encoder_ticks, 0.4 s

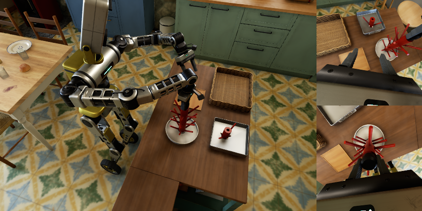R joints 96 -9 -84 37 -91 98 -124, 552 35 279, 1 0 -100, -17 -99 0, 40. L joints 59 58 -36 111 -108 83 15, 513 255 320, 56 -27 -78, -44 -90 0, 64. Torso joints 461. Base. Camera 690 -628 1119, -26 56 -78, 92 39 -2
3143,1946,1092,2466,1016,3162,633,40,2714,2711,1639,3313,823,2991,2220,64,461,0,0,2048

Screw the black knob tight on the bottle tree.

3144,1941,1090,2453,1019,3165,1215,30,2715,2710,1639,3313,822,2992,2221,64,461,0,0,2048
